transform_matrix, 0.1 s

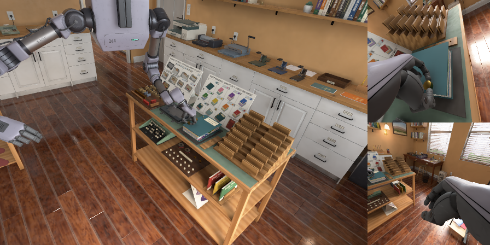R 420 -480 308, -19 49 -85, 81 57 15, 14, tips 15 32 125, 22 62 125, 5 61 126, -11 40 66, -27 37 60. L 282 338 50, 0 0 -100, -72 -70 0, 9, tips 14 -29 109, 22 -61 110, 5 -45 62, -12 -43 56, -28 -40 51. Base. Camera 1247 -357 867, -68 46 -56, 51 86 8
right matrix: -0.554 0.811 -0.188 0.420 0.662 0.566 0.492 -0.480 0.505 0.149 -0.850 0.308; gripper: 0.014; thumb: 0.015 0.032 0.125; index: 0.022 0.062 0.125; middle: 0.005 0.061 0.126; ring: -0.011 0.040 0.066; little: -0.027 0.037 0.060
left matrix: 0.698 -0.716 0.002 0.282 -0.716 -0.698 0.003 0.338 -0.001 -0.004 -1.000 0.050; gripper: 0.009; thumb: 0.014 -0.029 0.109; index: 0.022 -0.061 0.110; middle: 0.005 -0.045 0.062; ring: -0.012 -0.043 0.056; little: -0.028 -0.040 0.051
base: 0.000 0.000 0.000

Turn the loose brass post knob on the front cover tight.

right matrix: -0.554 0.811 -0.188 0.420 0.661 0.566 0.493 -0.479 0.506 0.149 -0.850 0.307; index: 0.022 0.062 0.126; ring: -0.012 0.040 0.066
left matrix: 0.698 -0.716 0.000 0.281 -0.716 -0.698 0.003 0.341 -0.002 -0.002 -1.000 0.048; gripper: 0.000; thumb: 0.016 -0.038 0.106; index: 0.022 -0.055 0.107; middle: 0.005 -0.044 0.071; ring: -0.012 -0.040 0.064; little: -0.027 -0.038 0.057
